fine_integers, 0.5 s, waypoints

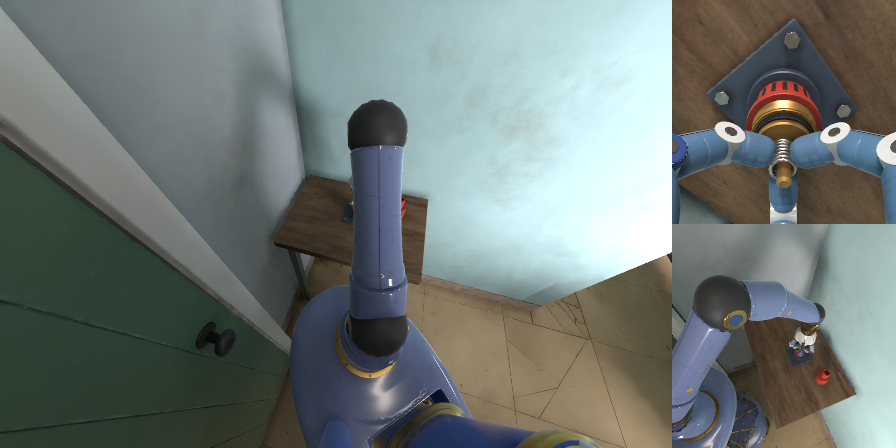R 486 -240 892, 0 0 -100, 39 92 0, 11, tips 0 -14 132, 11 7 132, -12 6 132. Base. Camera 5 117 1545, 52 -28 -81, -47 -88 0
48642,-24023,89161,6275,30768,68,1133,0,-1447,13208,1131,652,13218,-1183,644,13183,0,0,0

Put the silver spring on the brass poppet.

48649,-24020,89141,6075,30808,66,1601,0,-1714,13213,1300,716,13237,-1391,798,13256,-2,-1,0
